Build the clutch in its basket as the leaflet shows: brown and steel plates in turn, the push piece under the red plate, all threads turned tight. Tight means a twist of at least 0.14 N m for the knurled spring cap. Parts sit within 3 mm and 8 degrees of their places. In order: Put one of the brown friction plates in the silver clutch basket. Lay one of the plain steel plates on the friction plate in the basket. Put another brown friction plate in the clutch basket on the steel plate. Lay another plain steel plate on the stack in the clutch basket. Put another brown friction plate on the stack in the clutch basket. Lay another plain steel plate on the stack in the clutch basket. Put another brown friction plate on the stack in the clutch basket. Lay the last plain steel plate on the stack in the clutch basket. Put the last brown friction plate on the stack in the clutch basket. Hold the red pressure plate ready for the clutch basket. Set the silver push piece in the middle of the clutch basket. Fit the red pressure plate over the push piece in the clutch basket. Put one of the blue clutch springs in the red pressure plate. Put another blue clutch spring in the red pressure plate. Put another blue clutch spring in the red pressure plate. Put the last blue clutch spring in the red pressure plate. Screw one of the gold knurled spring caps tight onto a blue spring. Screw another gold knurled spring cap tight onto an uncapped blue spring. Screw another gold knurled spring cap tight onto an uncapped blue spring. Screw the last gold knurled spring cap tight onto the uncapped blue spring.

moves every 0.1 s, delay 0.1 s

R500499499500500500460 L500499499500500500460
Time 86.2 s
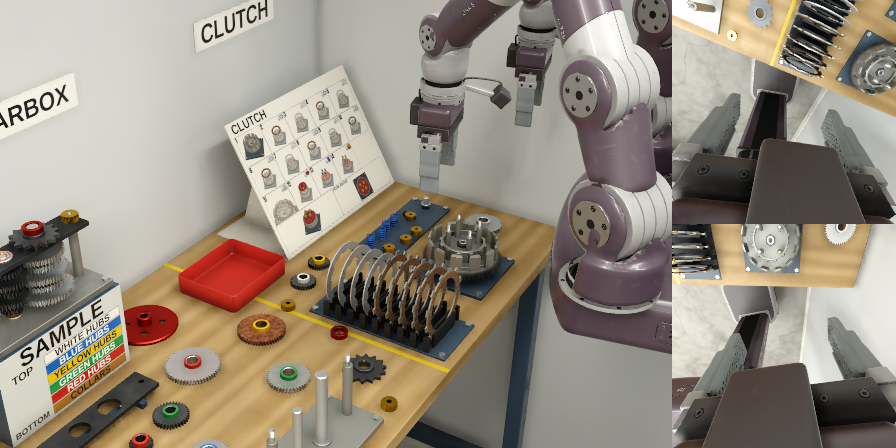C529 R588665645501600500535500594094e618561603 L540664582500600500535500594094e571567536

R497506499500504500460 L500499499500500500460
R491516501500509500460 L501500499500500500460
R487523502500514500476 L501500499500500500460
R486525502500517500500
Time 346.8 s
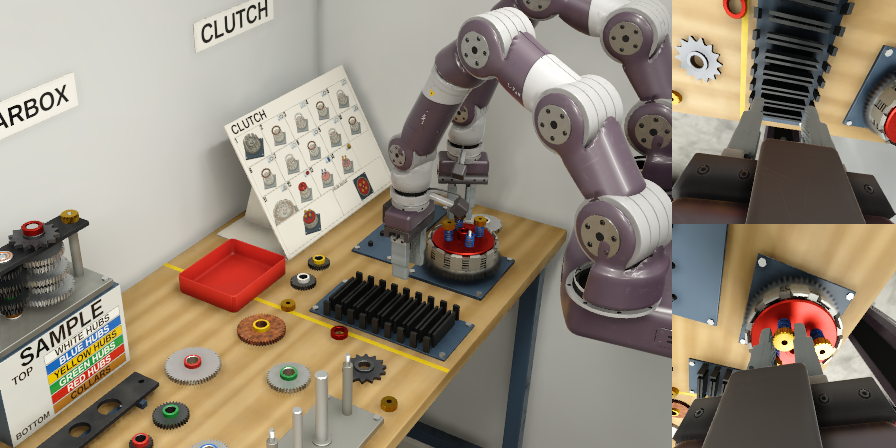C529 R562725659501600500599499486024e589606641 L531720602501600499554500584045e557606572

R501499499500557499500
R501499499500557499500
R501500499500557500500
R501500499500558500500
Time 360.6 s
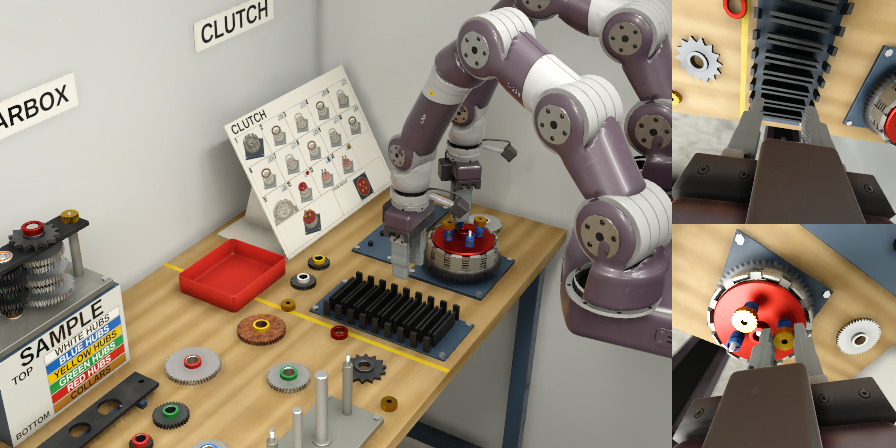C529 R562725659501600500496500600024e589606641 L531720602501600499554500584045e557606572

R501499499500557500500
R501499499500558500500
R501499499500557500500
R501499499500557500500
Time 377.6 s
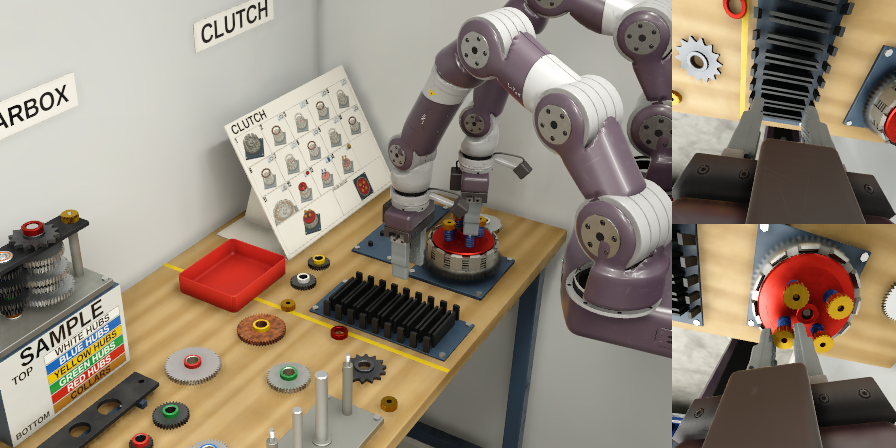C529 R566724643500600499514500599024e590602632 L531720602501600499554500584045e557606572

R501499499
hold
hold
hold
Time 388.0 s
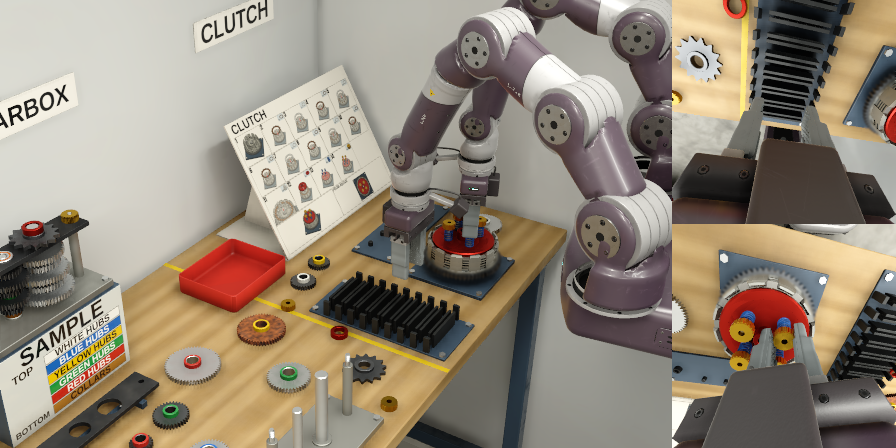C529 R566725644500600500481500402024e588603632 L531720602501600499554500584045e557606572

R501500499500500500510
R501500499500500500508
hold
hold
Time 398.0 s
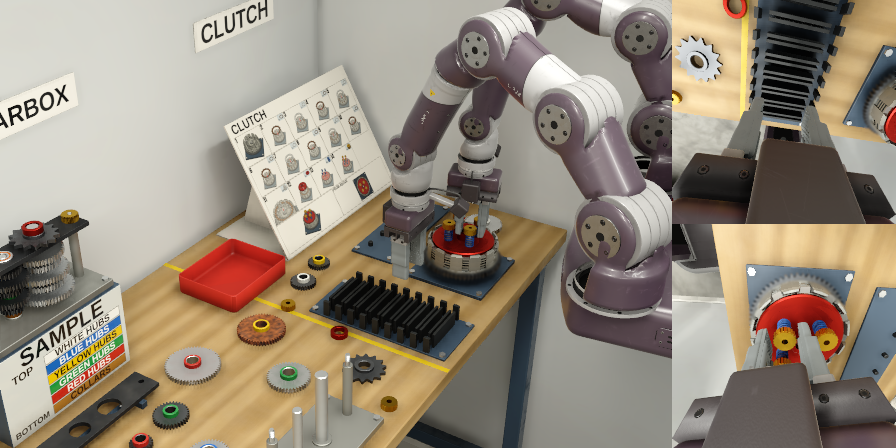C529 R566725643501600499402501522032e589603632 L531720602501600499554500584045e557606572

R500499499501443501500
R501499499500443501500
R501499499500444500500
R501499499500458500500
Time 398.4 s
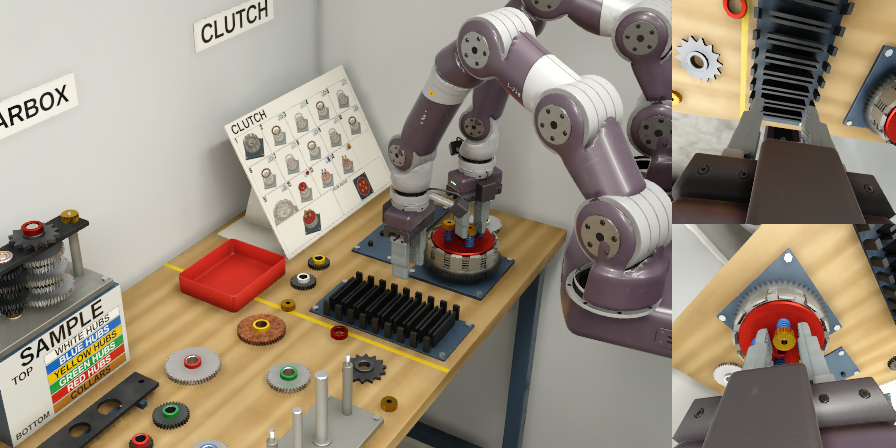C529 R566725643500600499418500443032e589603632 L531720602501600499554500584045e557606572

R500499499500480500500
hold
R501499499500500500468
hold
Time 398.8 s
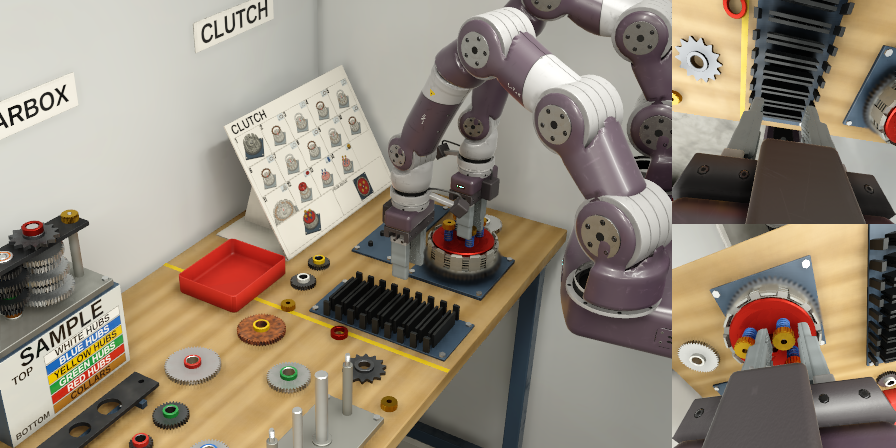C529 R566725643501600499437500422032e589603632 L531720602501600499554500584045e557606572

hold
hold
hold
R500499499500514500500
R500499499500536500500
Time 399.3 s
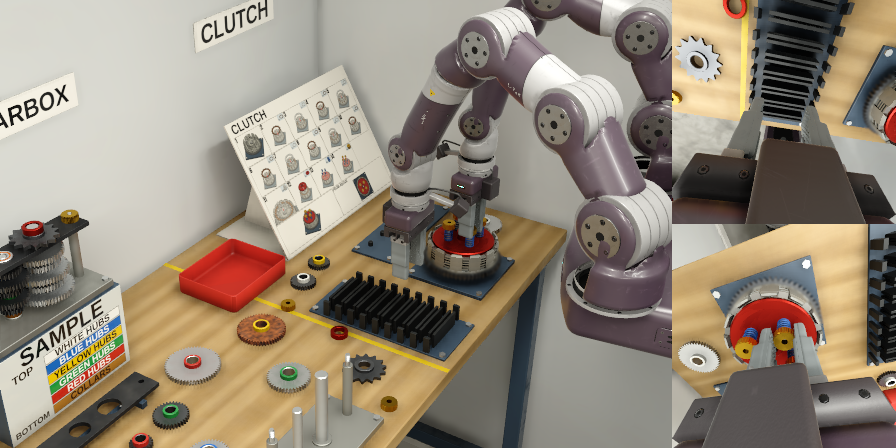C529 R566725643500600499436500423024e589603632 L531720602501600499554500584045e557606572

R500499499500552500500
R500500499500557500500
R500500499500558500500
R501500499500557500500
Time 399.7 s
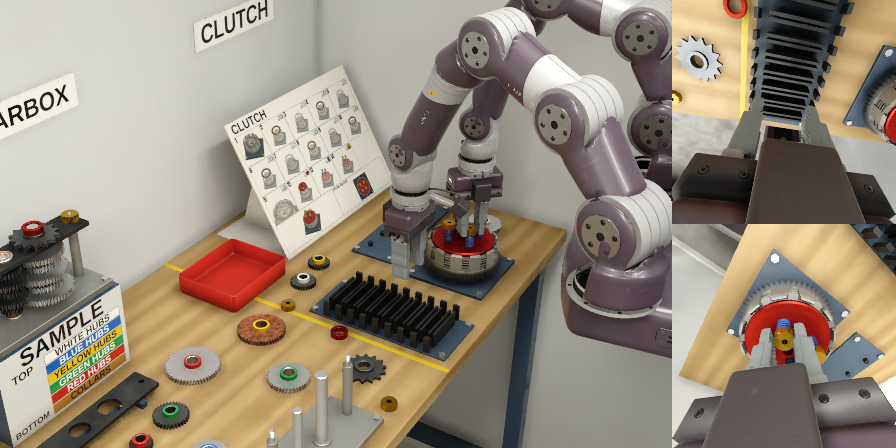C529 R566725643500600499401500487024e589603632 L531720602501600499554500584045e557606572

R501500499500557500500
R501500499500557499500
R501500499499557499500
R501500499499557500500
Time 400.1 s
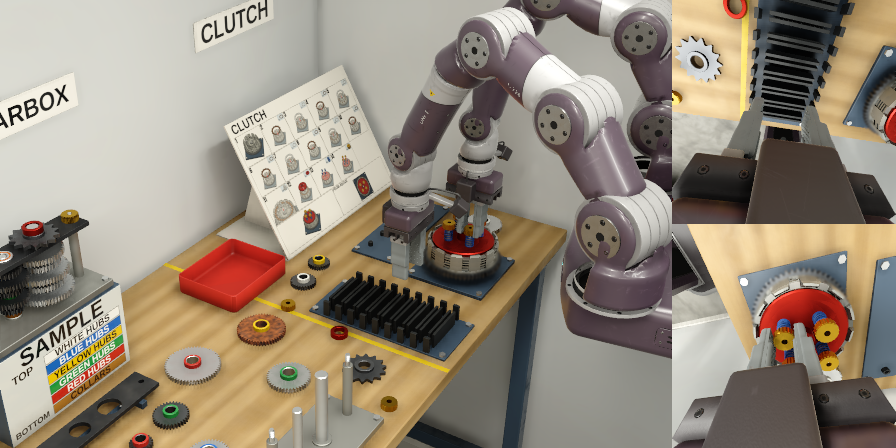C529 R566725643500600500423500563024e589603632 L531720602501600499554500584045e557606572

R501500499499557500500
R501500499499557500500
R501500499499557500500
R501500499499557499500
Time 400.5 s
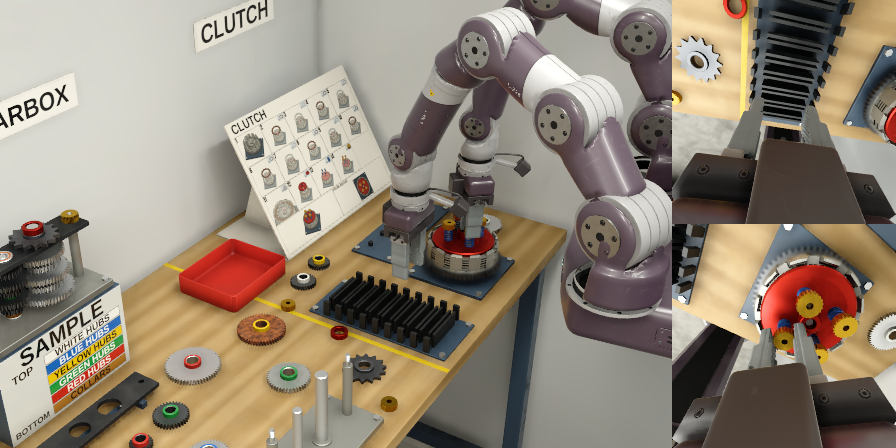C529 R566725643500600500494500600024e588603632 L531720602501600499554500584045e557606572

R501500499499557500500
R501500499499558500500
R501500499499557500500
R501500499499557500500
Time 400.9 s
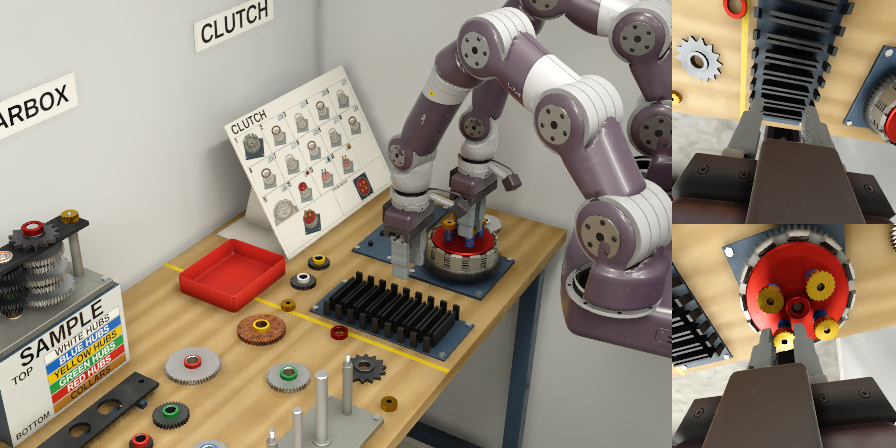C529 R566725644500600500570500572024e588603632 L531720602501600499554500584045e557606572

R501500499499558500500
R501500499500557500500
R501500499500557500500
R501500499499557500500
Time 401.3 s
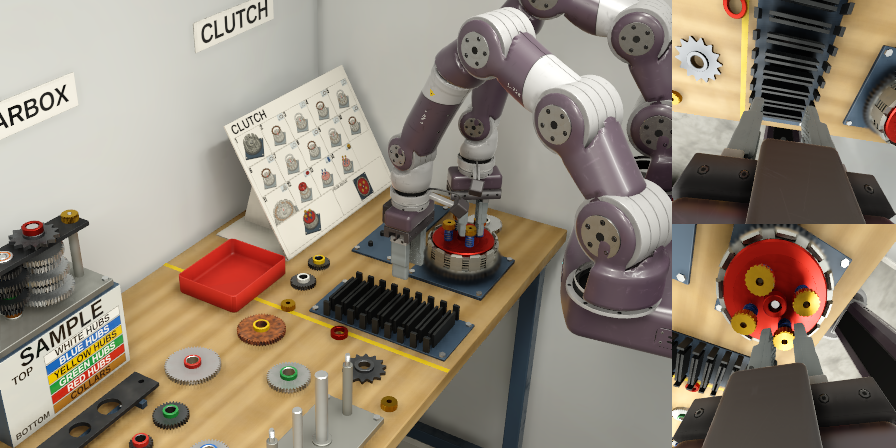C529 R566725644500600500600500498024e588603632 L531720602501600499554500584045e557606572

R501500499500558500500
R500500499500557500500
R500500499500557500500
R500500499500557500500
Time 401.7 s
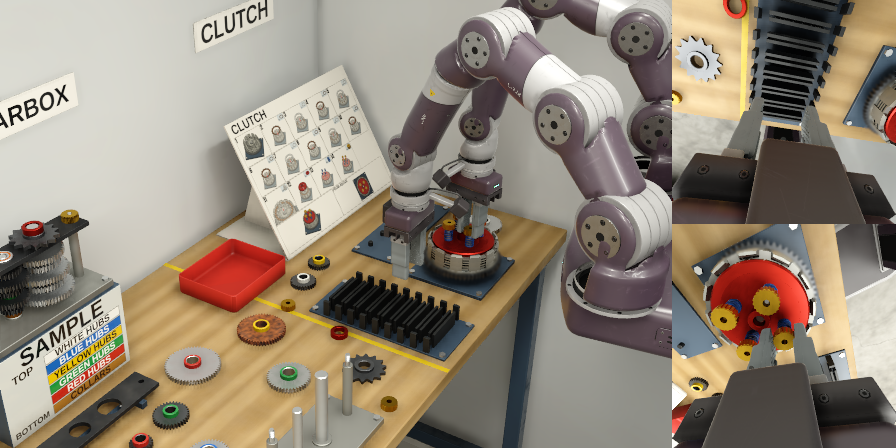C529 R566725644500600500566500424024e588603633 L531720602501600499554500584045e557606572

R500500499500557500500
R500500499500557500500
R500500499499543500500
R500500499499521500500
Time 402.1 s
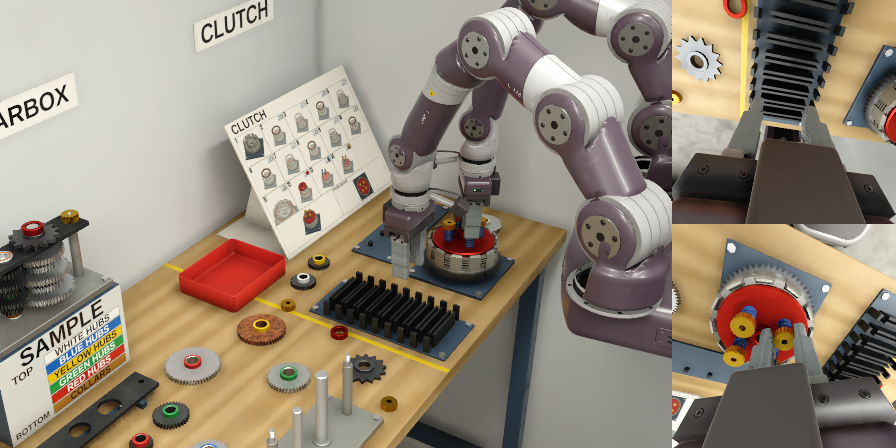C529 R566725643500600500491500400024e587603633 L531720602501600499554500584045e557606572

R500500499500505500500
hold
hold
R500500499500500500510
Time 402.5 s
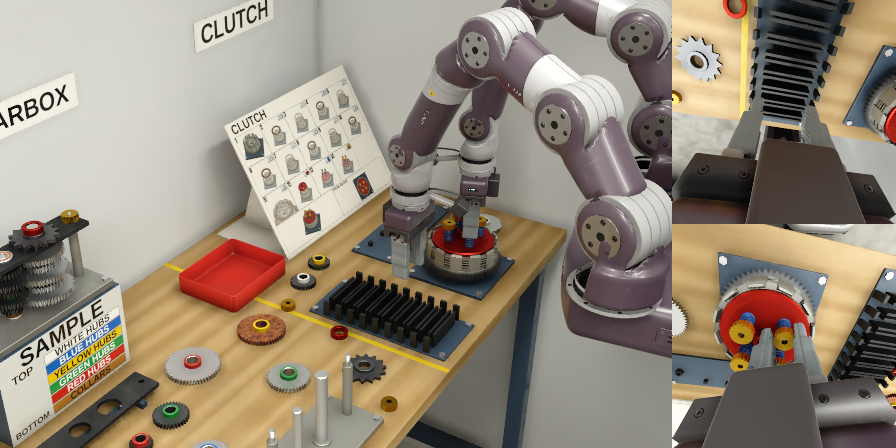C529 R566725643500600500481500402024e587603633 L531720602501600499554500584045e557606572

R500500499500500500508
hold
R501499499500485501500
R501499499500463501500
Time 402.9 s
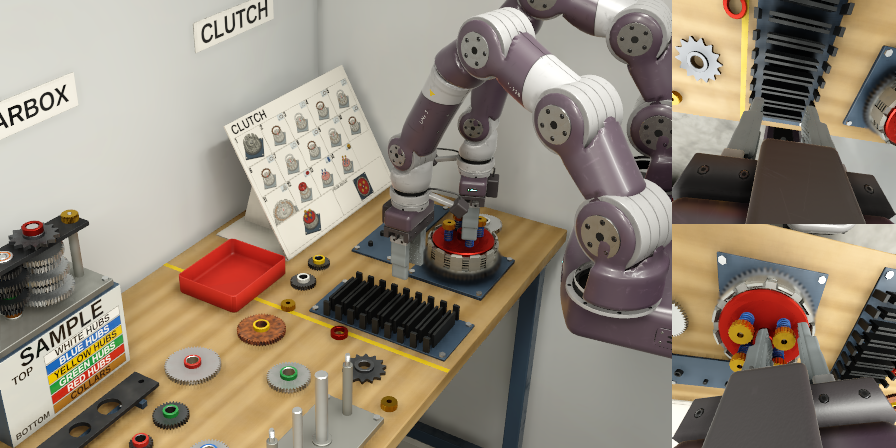C529 R566726643500600500482500402032e587603633 L531720602501600499554500584045e557606572

R501499499500448500500
R500499499501443500500
R500499499501443500500
R501499499500443500500
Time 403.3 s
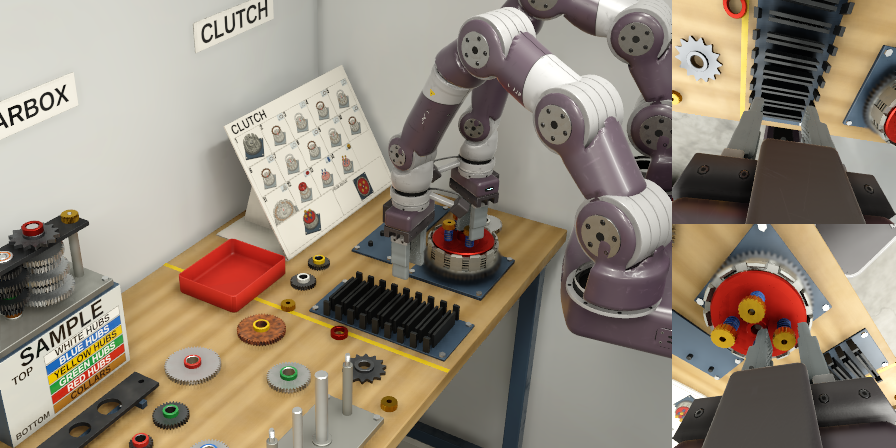C529 R566726643500600500553500415032e587603633 L531720602501600499554500584045e557606572

R501499499500443500500
R501499499500443501500
R501499499500443501500
R501499500500443500500
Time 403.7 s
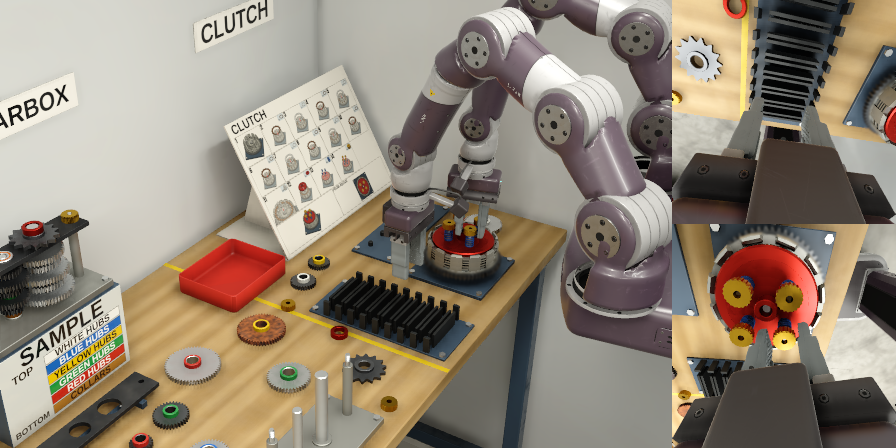C529 R566725643500600500598500482032e588603632 L531720602501600499554500584045e557606572

R500499500501443500500
R501499499501443500500
R501499498500443500500
R501499499500443500500
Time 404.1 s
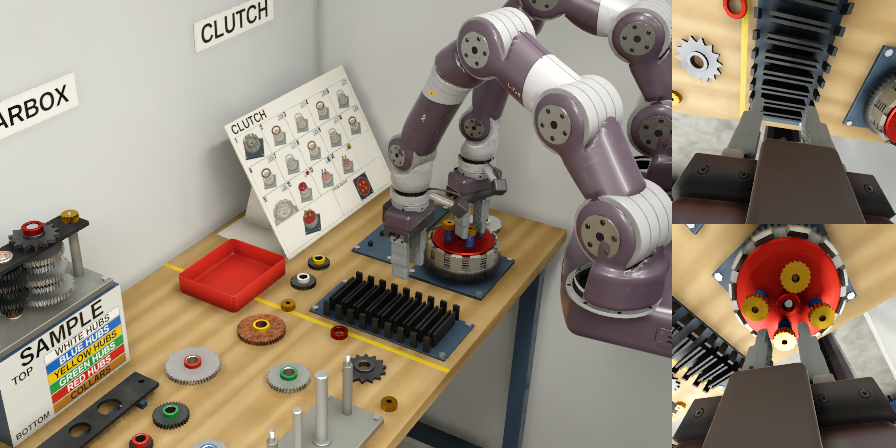C529 R566725643500600500580500560032e588603632 L531720602501600499554500584045e557606572

R501499499500442500500
R501499499501443500500
R500499499501443500500
R500499499500443500500
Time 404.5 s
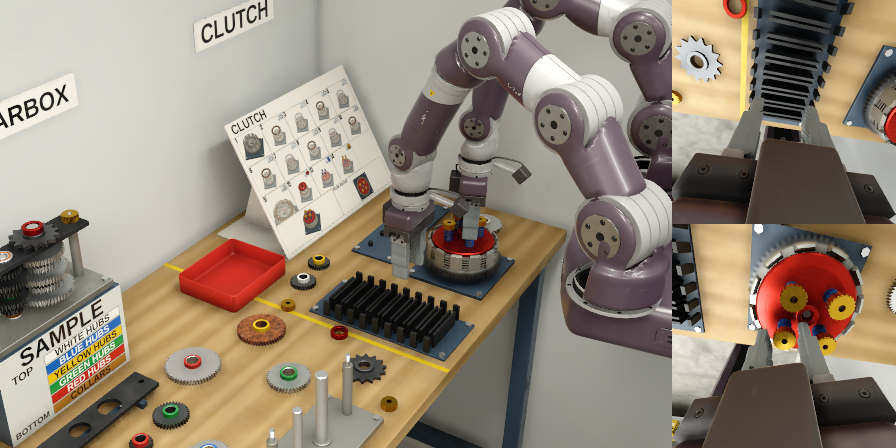C529 R566725643500600500510500600032e588603632 L531720602501600499554500584045e557606572

R501500499500443500500
R501500500500443501500
R501499499501442501500
R501499499501443500500
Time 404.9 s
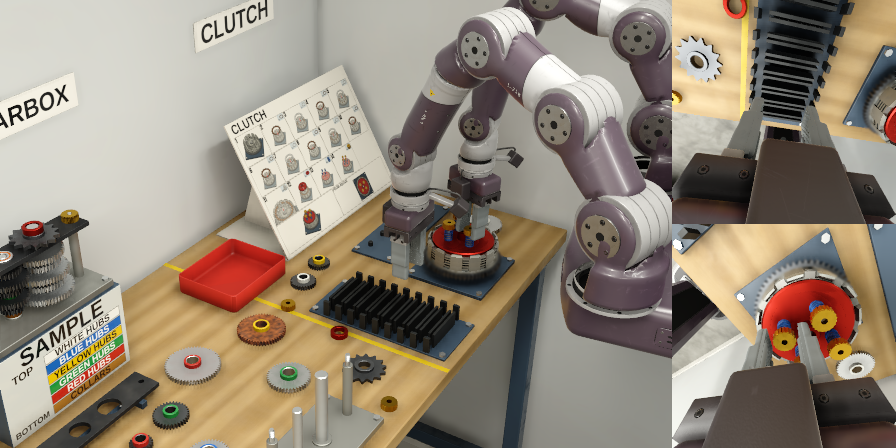C529 R566726644500600499433501574032e588603633 L531720602501600499554500584045e557606572

R501499499501443500500
R500499499500443500500
R501499499500442500500
R501499499500443500500
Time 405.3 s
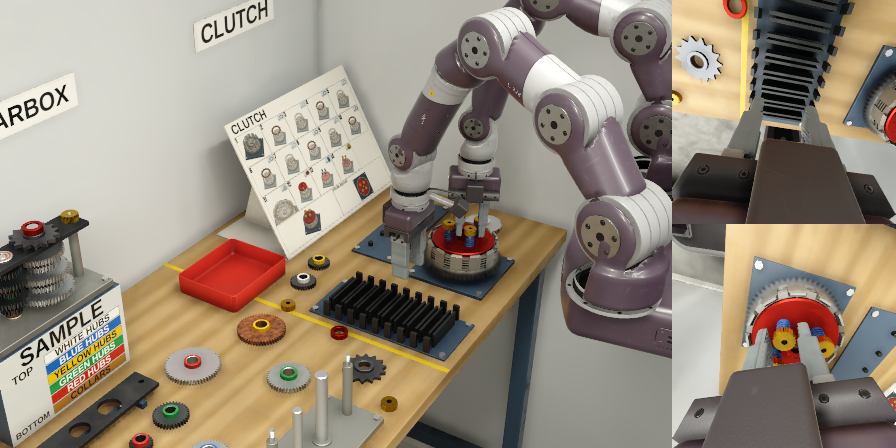C529 R566725643500600499400500500032e588603632 L531720602501600499554500584045e557606572

R501499499500458501500
R501499499500479501500
hold
R500499499500500500468
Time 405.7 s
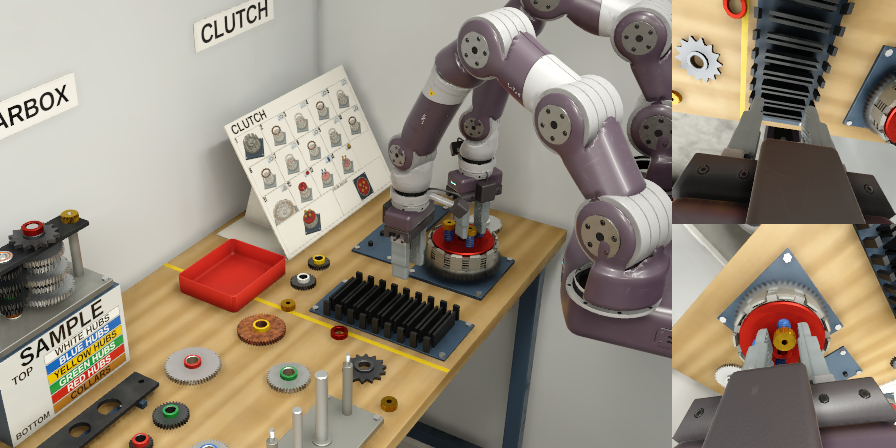C529 R566725643500600499412500453032e589603632 L531720602501600499554500584045e557606572

hold
hold
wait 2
R500499499500514500500
R500499499500534500500
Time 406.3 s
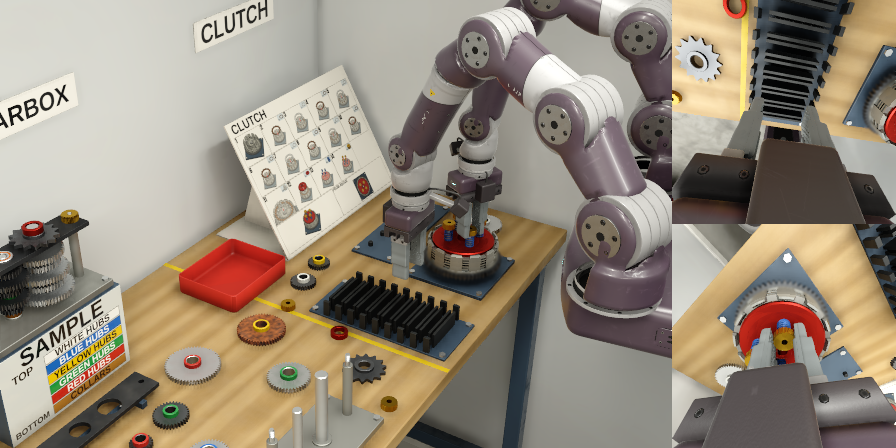C529 R566725643500600499412500453024e588603632 L531720602501600499554500584045e557606572

R500499499500548500500
R501499499500552500500
R501499499500552500500
R501499499500553500500
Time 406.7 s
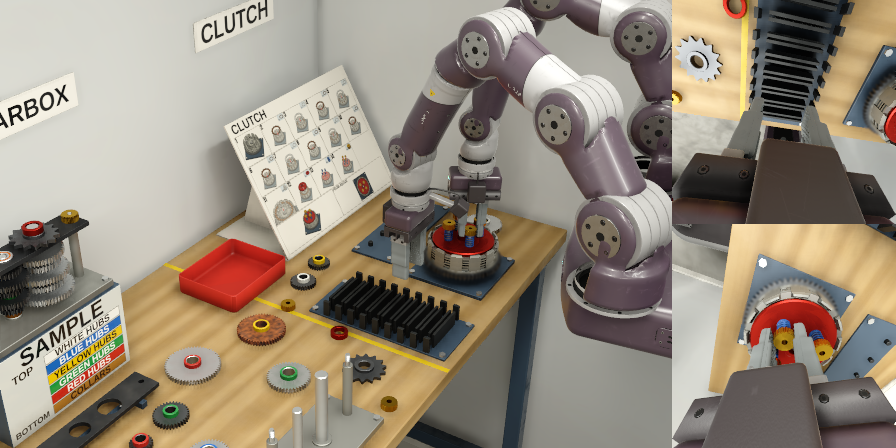C529 R566725643500600500401500511024e588603632 L531720602501600499554500584045e557606572

R501500499500553500500
R501500499499553500500
R501500499499552500500
R501500499499552499500
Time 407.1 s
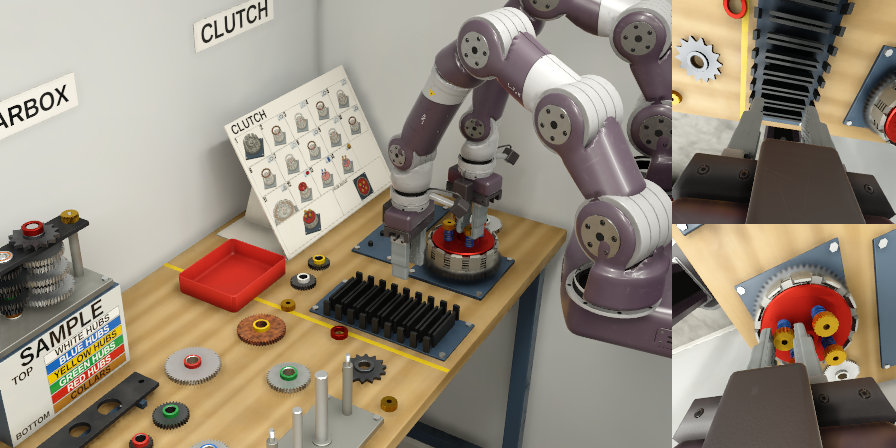C529 R566725643500600500436500577024e588603632 L531720602501600499554500584045e557606572

R501500499499552499500
R501500499500553500500
R501500499500553500500
R501500499499553500500
